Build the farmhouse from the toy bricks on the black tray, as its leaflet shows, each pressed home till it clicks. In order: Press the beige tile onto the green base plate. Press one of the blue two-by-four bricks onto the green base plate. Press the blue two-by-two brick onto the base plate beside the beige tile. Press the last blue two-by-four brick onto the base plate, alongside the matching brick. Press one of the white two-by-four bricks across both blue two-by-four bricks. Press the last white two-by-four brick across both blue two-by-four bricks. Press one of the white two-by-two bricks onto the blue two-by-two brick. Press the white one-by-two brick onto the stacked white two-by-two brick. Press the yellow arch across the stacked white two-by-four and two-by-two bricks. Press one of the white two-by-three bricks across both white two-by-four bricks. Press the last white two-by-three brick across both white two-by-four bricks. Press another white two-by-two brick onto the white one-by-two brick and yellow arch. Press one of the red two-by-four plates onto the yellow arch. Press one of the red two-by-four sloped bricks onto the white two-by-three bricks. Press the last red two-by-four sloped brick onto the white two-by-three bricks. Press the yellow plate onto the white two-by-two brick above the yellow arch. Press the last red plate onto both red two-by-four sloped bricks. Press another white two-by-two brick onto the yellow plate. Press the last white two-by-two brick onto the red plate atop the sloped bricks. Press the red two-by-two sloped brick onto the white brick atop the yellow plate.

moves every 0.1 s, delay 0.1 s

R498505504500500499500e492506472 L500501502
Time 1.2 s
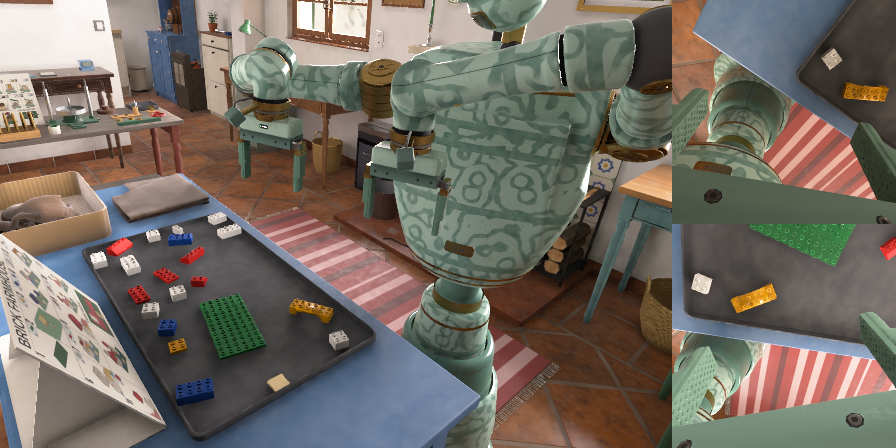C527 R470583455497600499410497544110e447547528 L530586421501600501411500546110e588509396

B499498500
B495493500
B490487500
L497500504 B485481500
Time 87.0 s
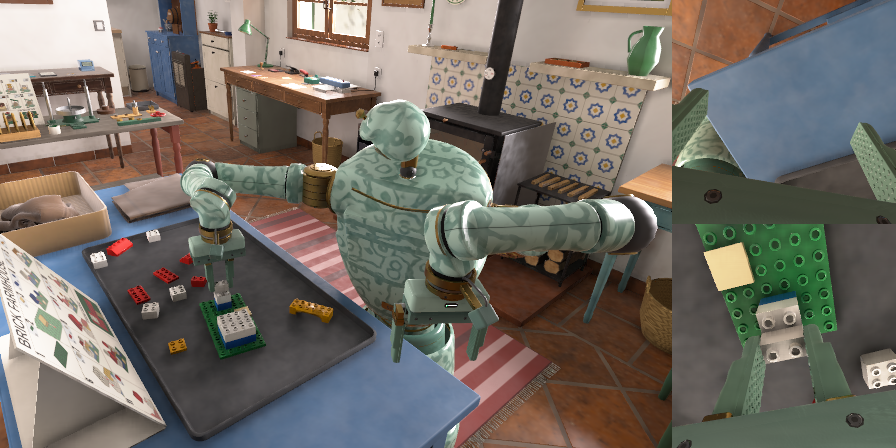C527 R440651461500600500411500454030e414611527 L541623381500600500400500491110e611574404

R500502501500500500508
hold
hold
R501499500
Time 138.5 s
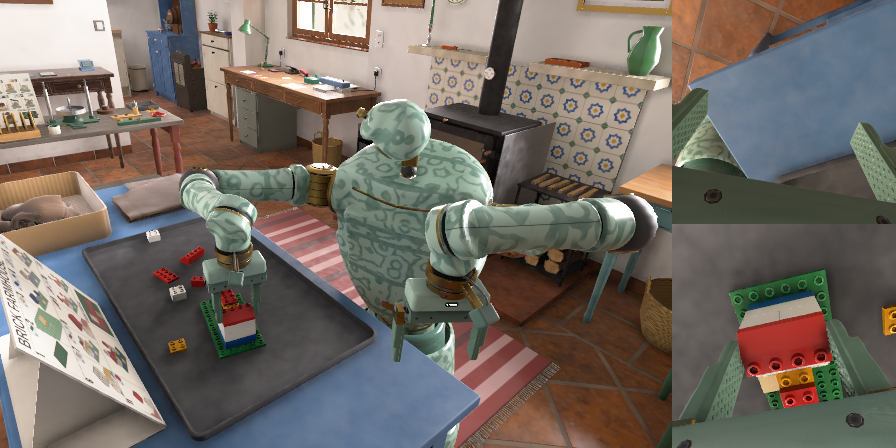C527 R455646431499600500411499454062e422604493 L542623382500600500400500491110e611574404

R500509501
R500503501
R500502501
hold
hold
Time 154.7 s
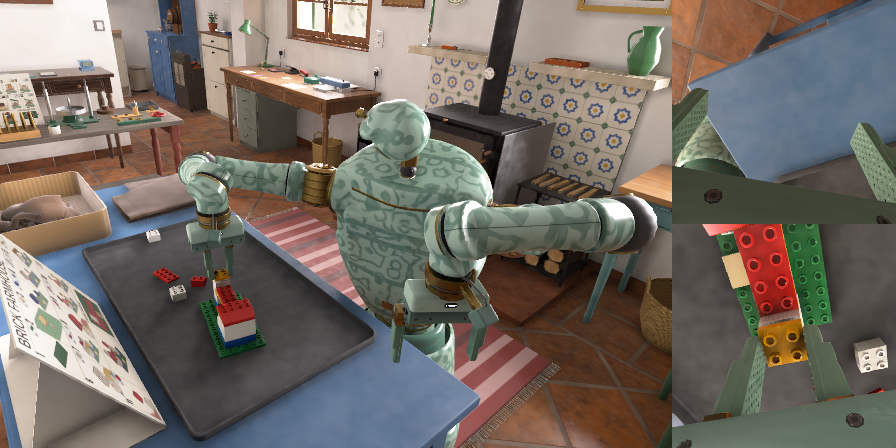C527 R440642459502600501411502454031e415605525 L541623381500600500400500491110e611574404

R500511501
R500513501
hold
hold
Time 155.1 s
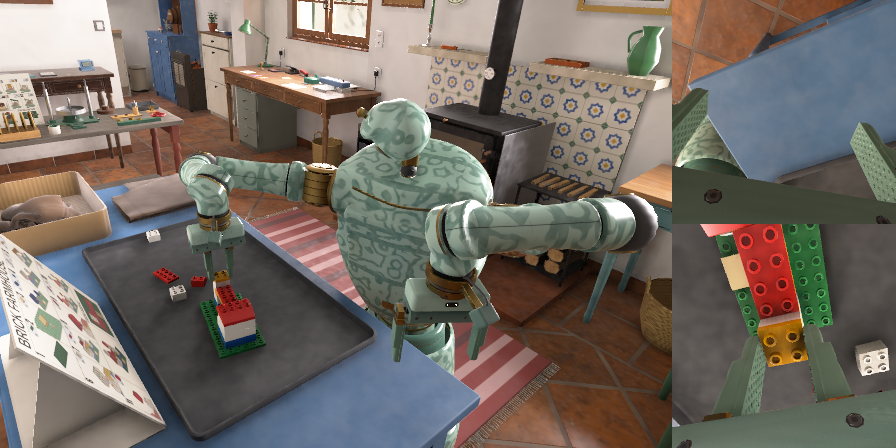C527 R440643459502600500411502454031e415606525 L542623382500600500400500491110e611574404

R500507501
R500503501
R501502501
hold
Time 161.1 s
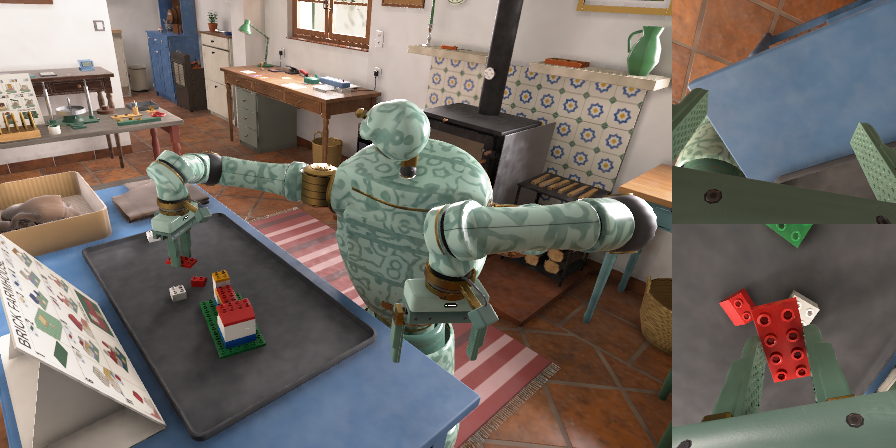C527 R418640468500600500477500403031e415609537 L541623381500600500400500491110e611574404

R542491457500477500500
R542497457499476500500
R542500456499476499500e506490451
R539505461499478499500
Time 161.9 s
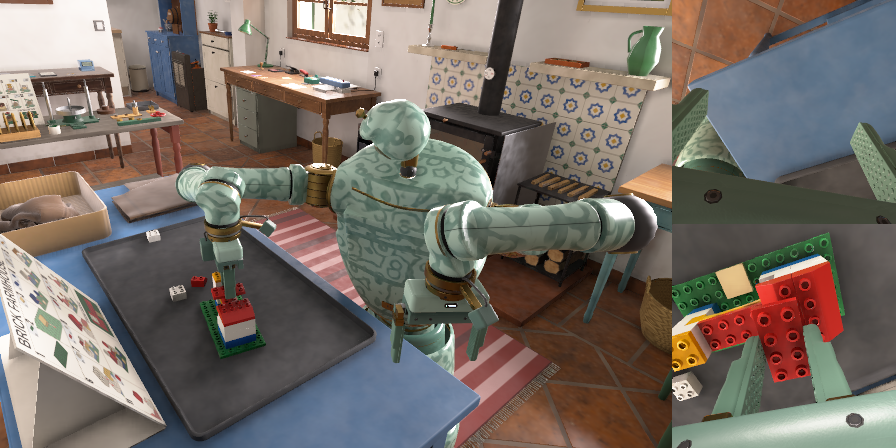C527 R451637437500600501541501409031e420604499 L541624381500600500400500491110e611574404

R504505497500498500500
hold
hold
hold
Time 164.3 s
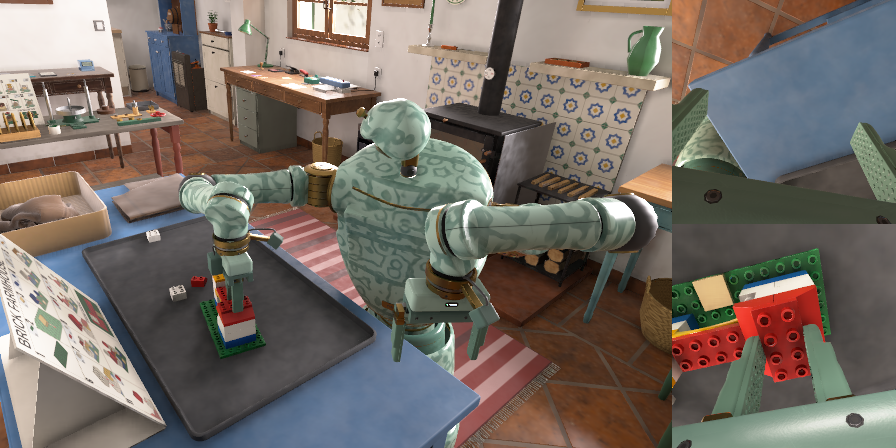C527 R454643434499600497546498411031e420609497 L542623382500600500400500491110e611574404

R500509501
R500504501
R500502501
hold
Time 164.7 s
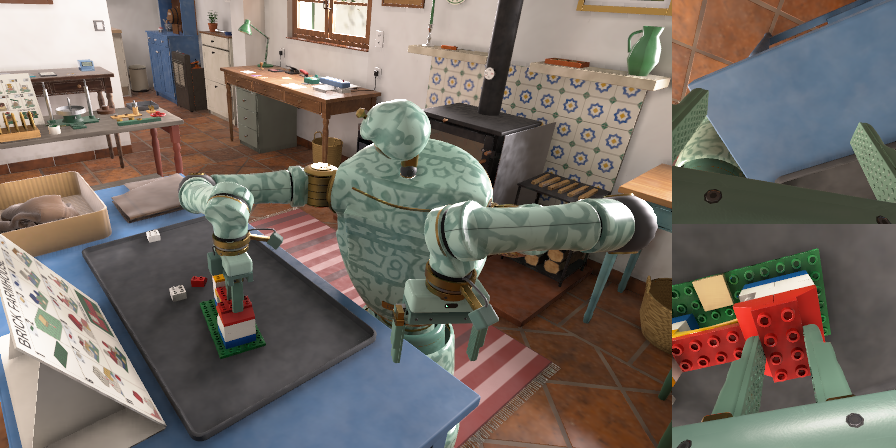C527 R454643434499600498546498411031e420609497 L541624382500600500400500491110e611574404

hold
hold
R500502501501500499510
R500502501501500499508
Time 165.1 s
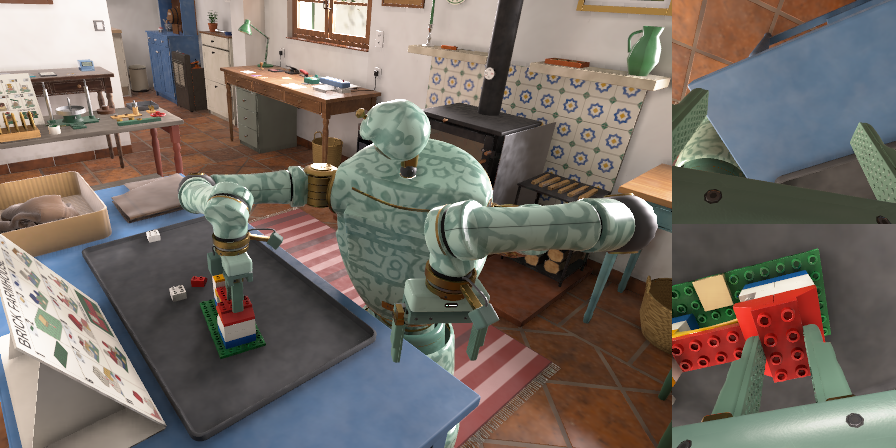C527 R454643434499600498546498411031e420609497 L541623382500600500400500491110e611574404

hold
R501501500
R501500500
R500494500
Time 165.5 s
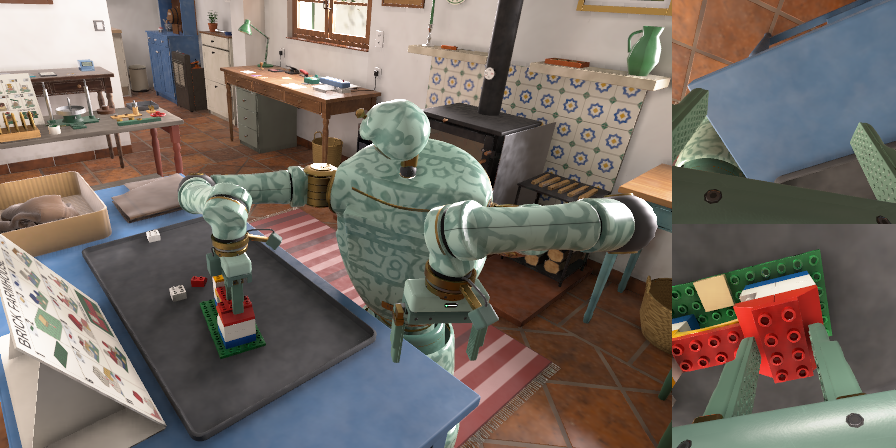C527 R453643435500600499546499411039e420609497 L541623382500600500400500491110e611574404

R499488502
R496486507500503501500
R490488515500507500511
R481491528500513500500
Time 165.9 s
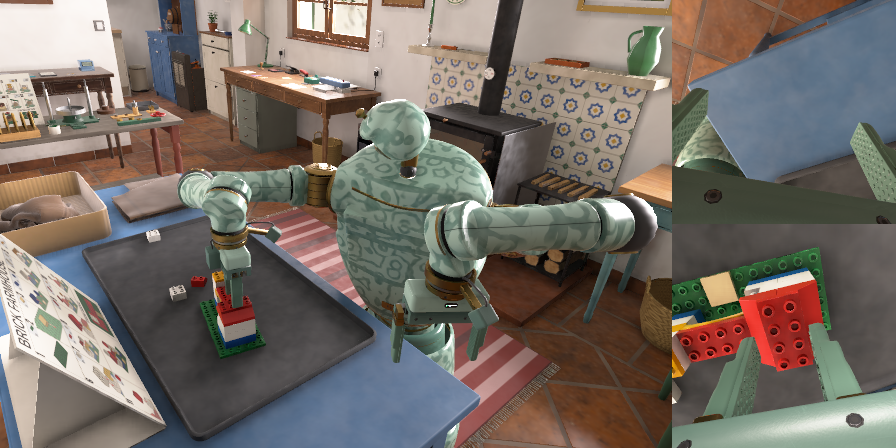C527 R453638435500600499545499410039e420606498 L541623381500600500400500491110e611574404

R471494540500518500500
R465497549500521500500
R462501553501521500500
R461504555501521499500
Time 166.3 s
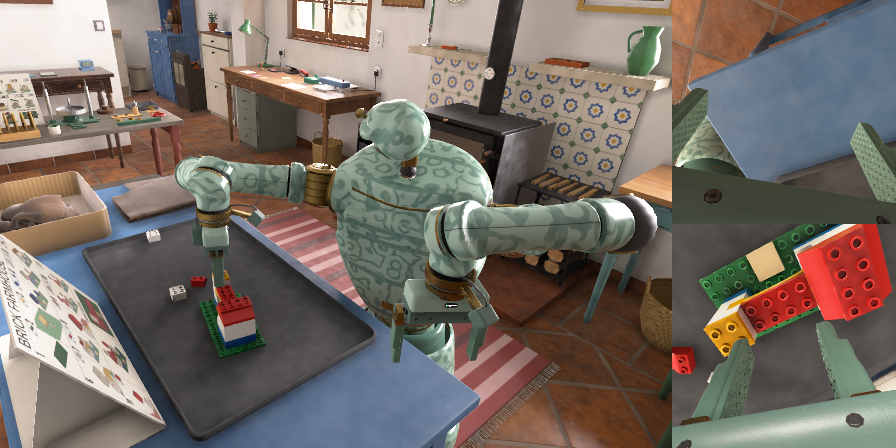C527 R441635450499600498522498402050e416603516 L541623382500600500400500491110e611574404

R460506555501521500500
R460509555501521500500
R460511555501522500500
R460513556501522500500
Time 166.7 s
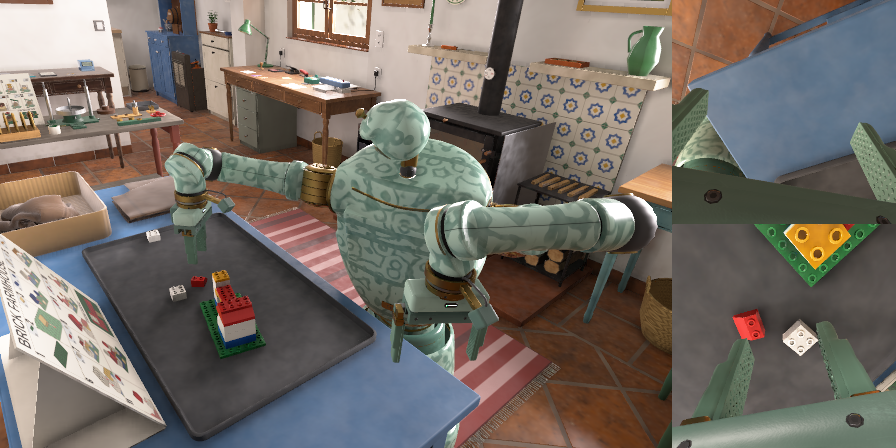C527 R423637473500600499491498400050e416607542 L541623382500600500400500491110e611574404

R460514556501521500500
R460515555501521500500
R460516555501522500500
R460517555501522500500e517511528
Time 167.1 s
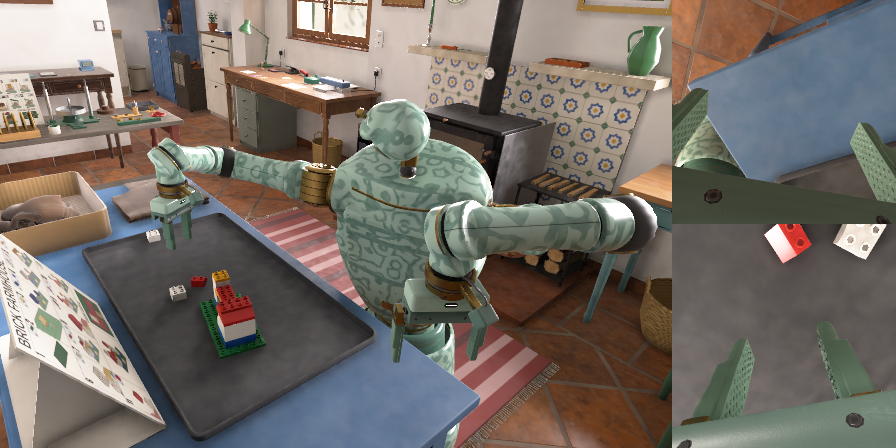C527 R405642495500600499460499408050e423612562 L541623382500600500400500491110e611574404

R459517555501521501500
R459517555501521501500
R461516555501521500500
R466516548501520500500e506506507
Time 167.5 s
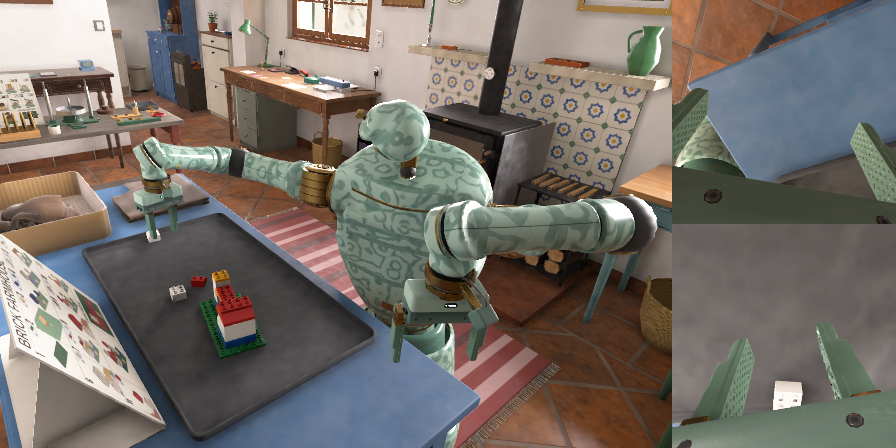C527 R387649517500600499433500426050e430616572 L541623381500600500400500491110e611574404

R472516539501517501500e501506502
R480514526500512501500
R488512517500508501500
R494508509
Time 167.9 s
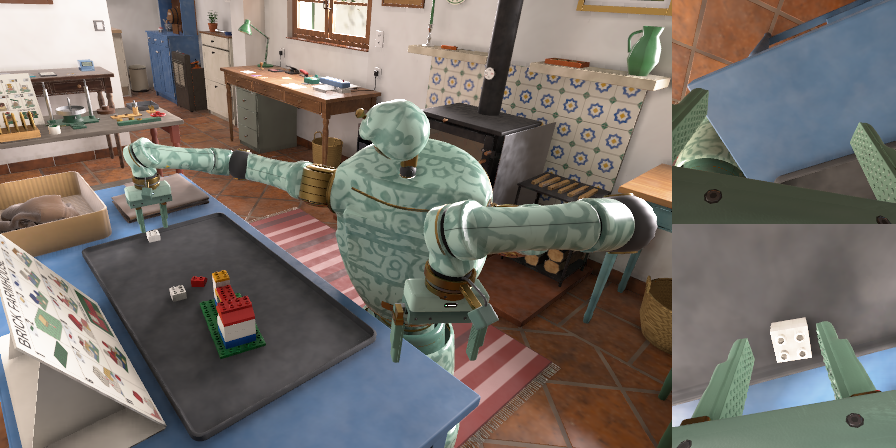C527 R374655533501600499417500444050e431619574 L541623382500600500400500491110e611574404

R498503503501501501500
hold
hold
R499505500
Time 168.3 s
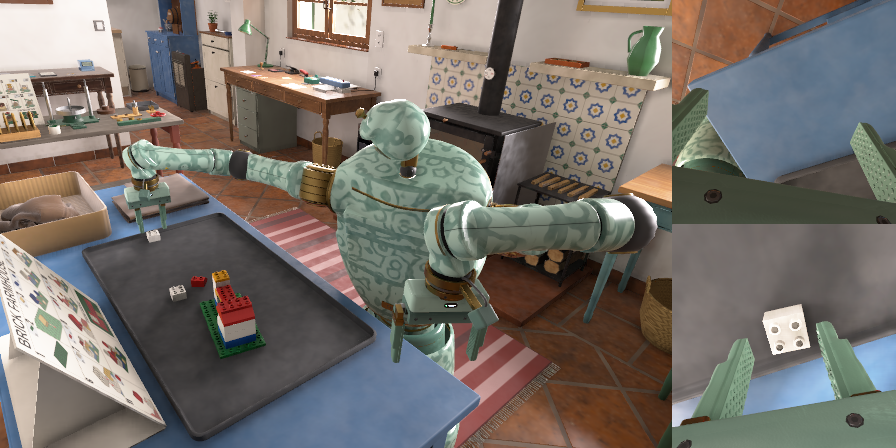C527 R372656535500600500415500447050e431619575 L541623382500600500400500491110e611574404

R498509499
R499512499
R500513500
R500510500
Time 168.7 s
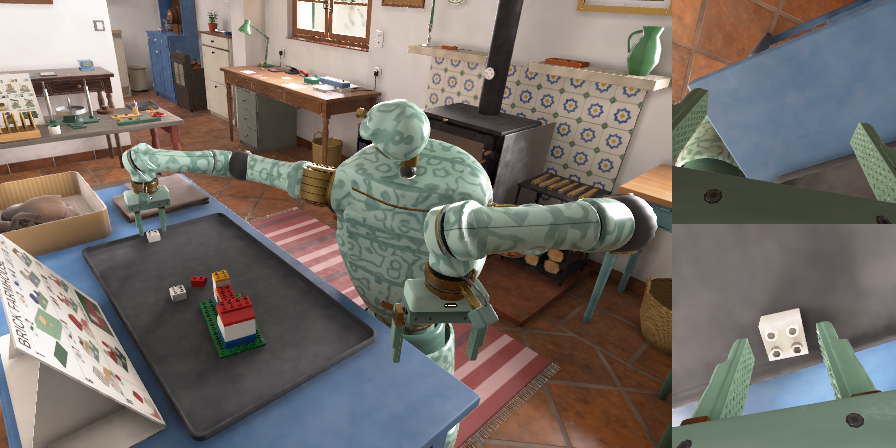C527 R372660535500600500415500447050e432620575 L541623382500600500400500491110e611574404

R500507500500500500460
R500504500500500500460
R501502501500500500468
hold
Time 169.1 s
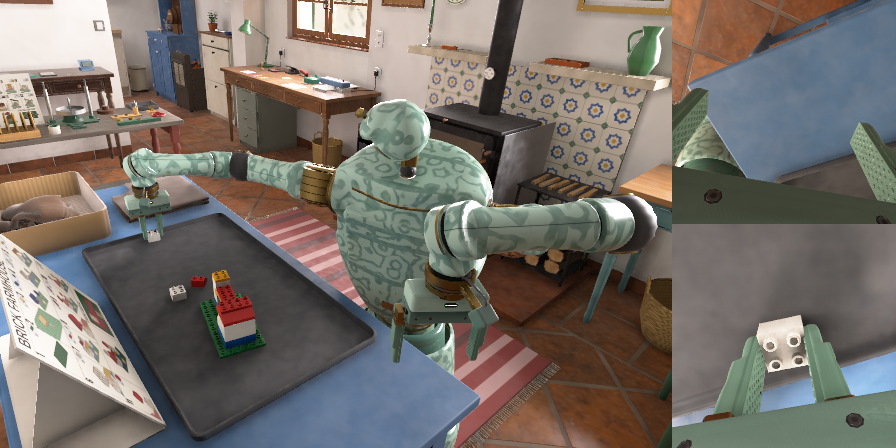C527 R372662535500600500415500447030e432620575 L541623382500600500400500491110e611574404

R500501500
R500499500
R501497499
R505492495
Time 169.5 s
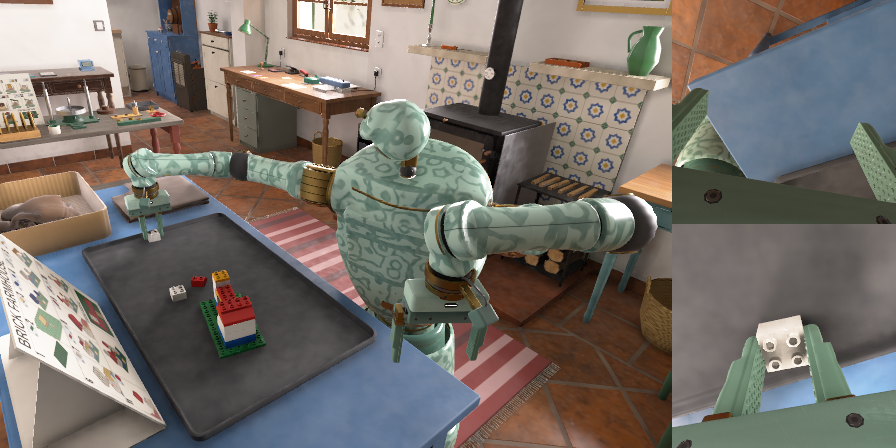C527 R372662535500600500415500447030e432620575 L541623382500600500400500491110e611574404

R510486489
R519483477500501500500e498496498
R527482466e498495497
R534482459500501500500e495493495
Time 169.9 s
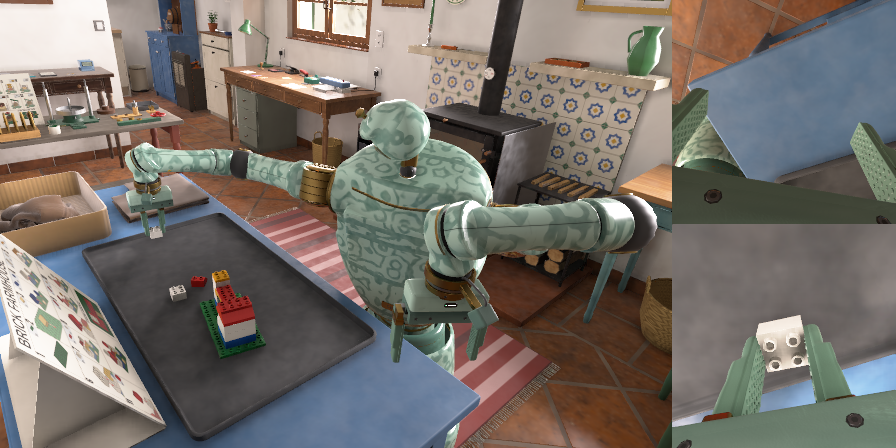C527 R377656530499600500415500447030e432619575 L541623382500600500400500491110e611574404

R537482456499502499500
R538481454
R539483453
R539484453500501499500
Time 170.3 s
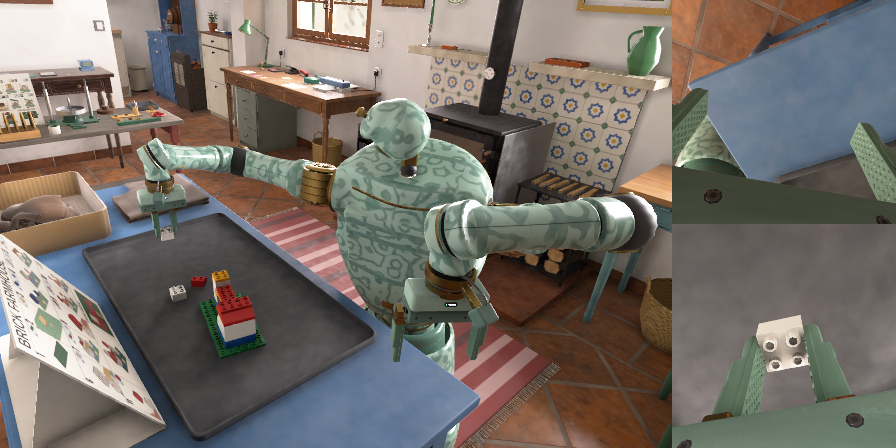C527 R395646510499600500414499449030e428614570 L541623382500600500400500491110e611574404

R539484454
R539485453499501499500
R539487453499502499500
R538489453
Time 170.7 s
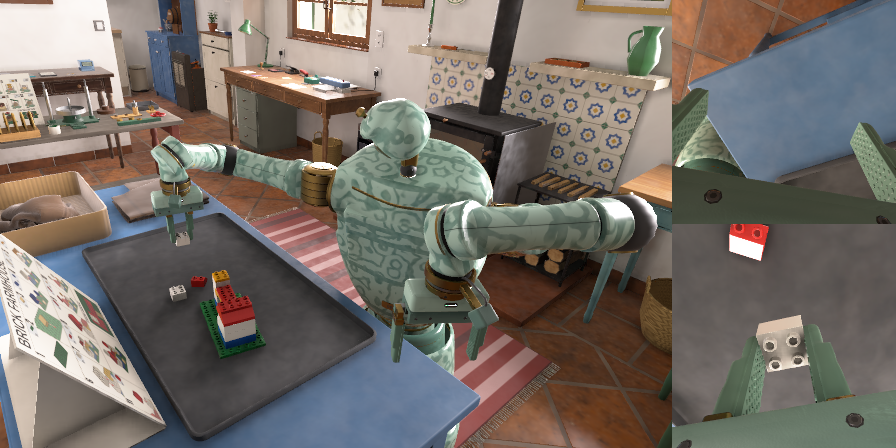C527 R410640493499600500413499451030e422611560 L541623382500600500400500491110e611574404

R539491453500501499500
R539493453500501499500
R538495455499501499500e490486452
R534498461499501499500e495482459
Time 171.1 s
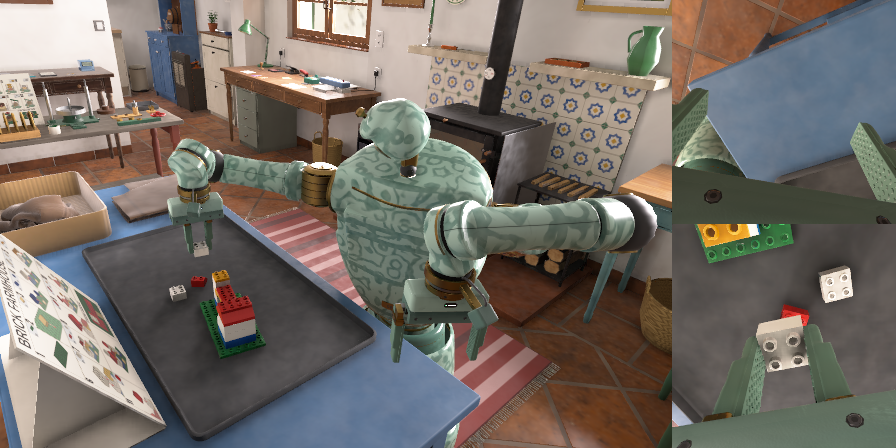C527 R427636474499600501412500453030e416609540 L541623382500600500400500491110e611574404

R527501468e498486465
R519504478499501500500e499494475
R511506487
R505505494
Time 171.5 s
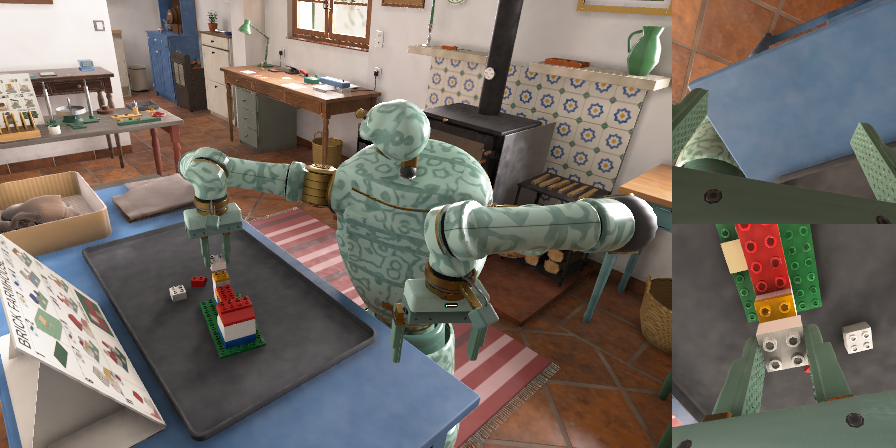C527 R439635460499600500411500454030e415604525 L541623381500600500400500491110e611574404

R502502498
hold
hold
R500503501
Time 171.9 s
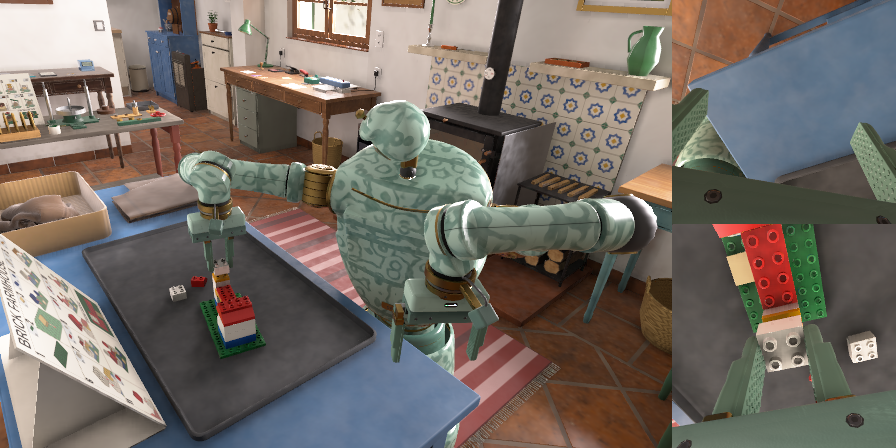C527 R441636459500600500411499454030e415605523 L541623382500600500400500491110e611574404

R499504502501500500500
R499505502
R500505501
R501505500
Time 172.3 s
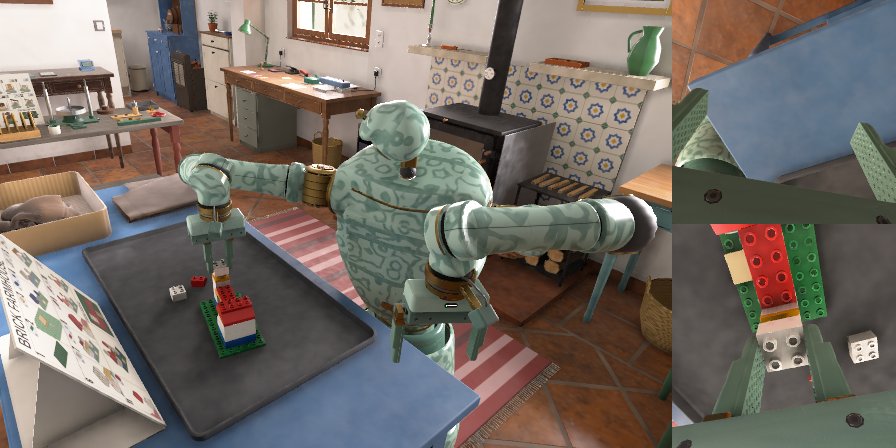C527 R440638459500600501411500454030e415605523 L541623381500600500400500491110e611574404

R500505500
R500507501
R500509501
R500511501
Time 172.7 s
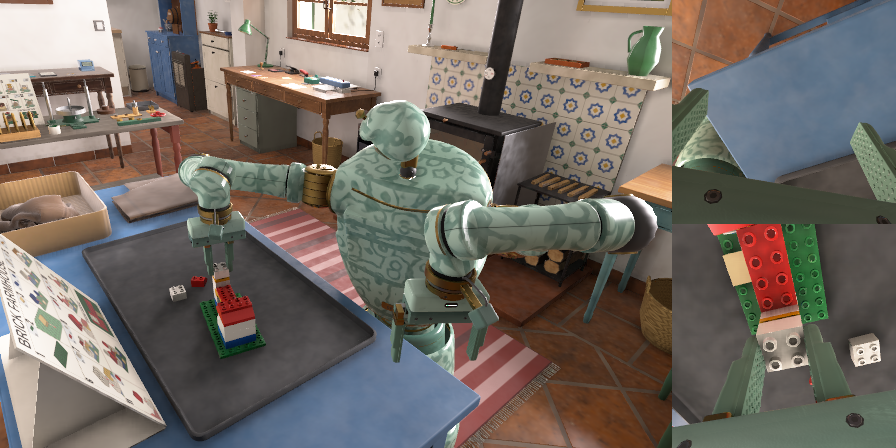C527 R440639459499600500411500454030e415606524 L541623382500600500400500491110e611574404

R500512501
hold
hold
R500507501
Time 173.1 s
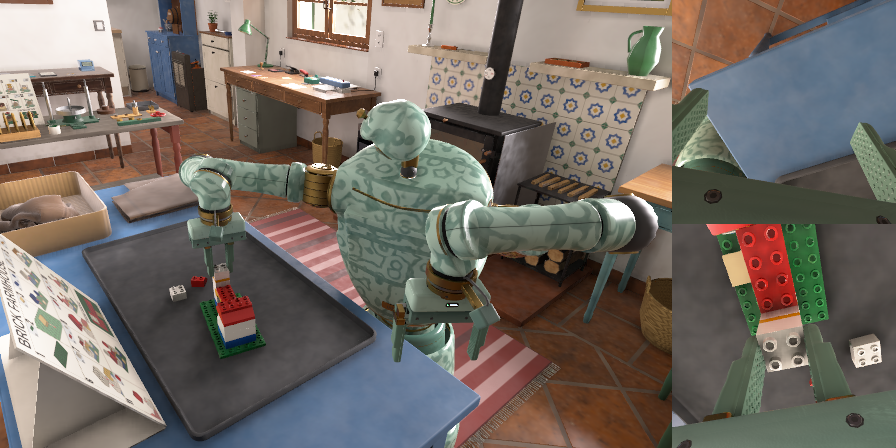C527 R440640459499600501411500454030e415606524 L542623382500600500400500491110e611574404

R500503501
R500502501
hold
hold
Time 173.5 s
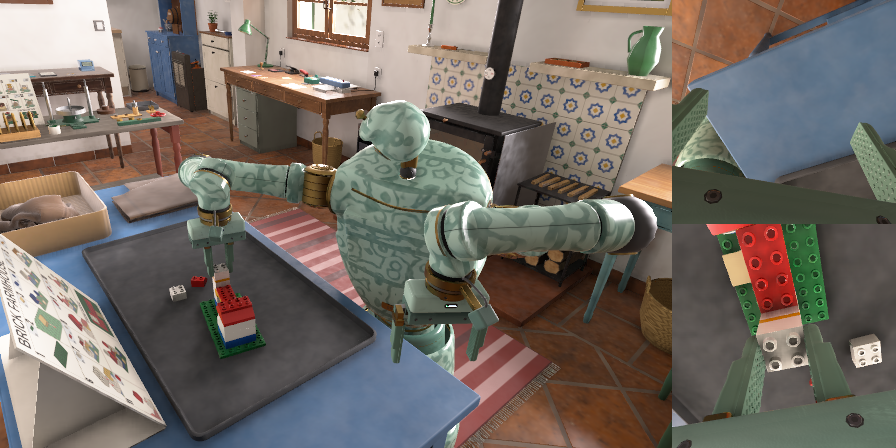C527 R440640459500600501411500454030e415606524 L541624381500600500400500491110e611574404

hold
R500502501500500500510
R500502501500500500508
hold
R501501500
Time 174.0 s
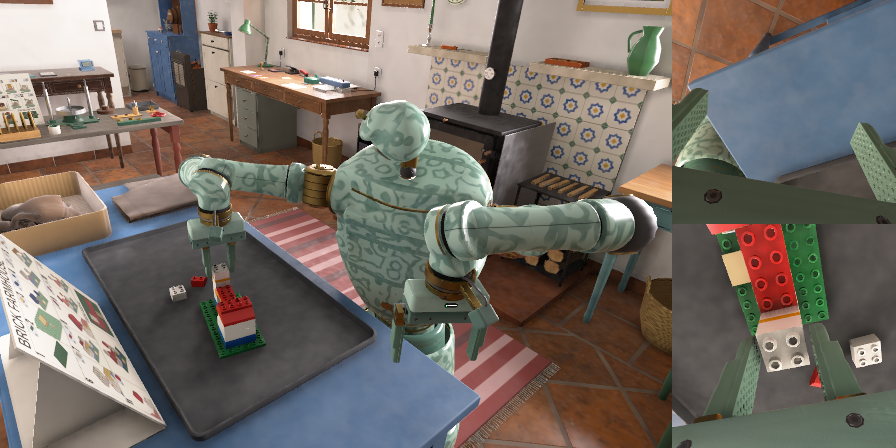C527 R440640459500600501411500454038e415606524 L541623382500600500400500491110e611574404

R501499500
R501491500
R500483501
R497481502
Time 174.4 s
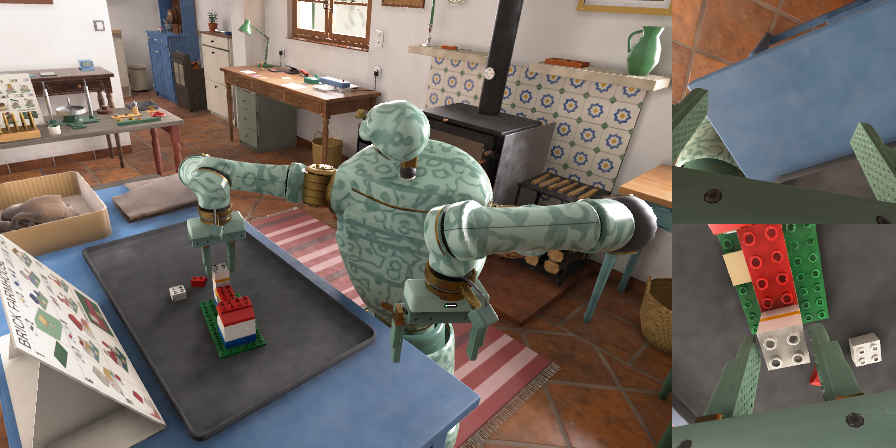C527 R440638459500600501411500454038e415605523 L541623381500600500400500491110e611574404

R493484503500499500511e502486503
R487490505e502487509
R481495508500499500500e502490511
R477501509
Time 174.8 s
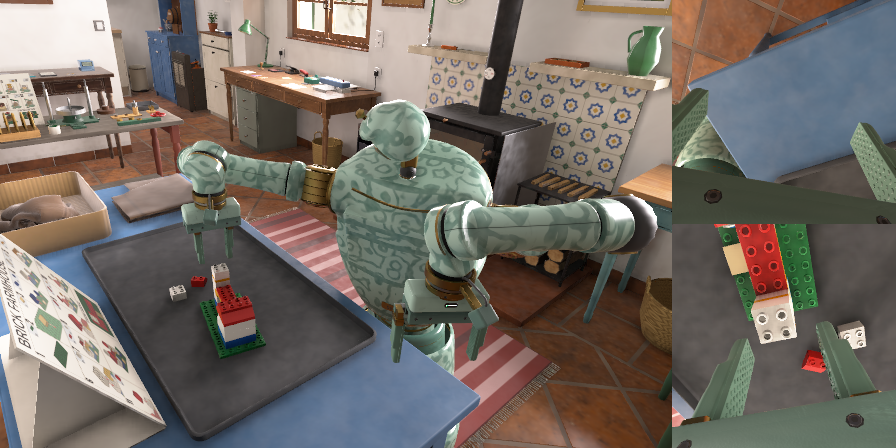C527 R437631460500600501412500453049e415601525 L541623381500600500400500491110e611574404

R475507509500499500500
R474516510500499500500
R473523511500499501500
R473528510500499501500
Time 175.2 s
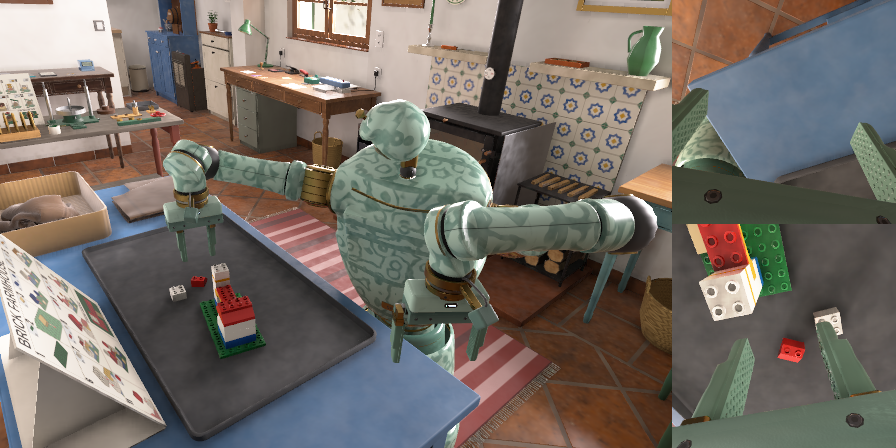C527 R427634463500600501412500452049e415603531 L541623381500600500400500491110e611574404

R474531509500498500500
R478533508
R482533507
R488530505499499501500
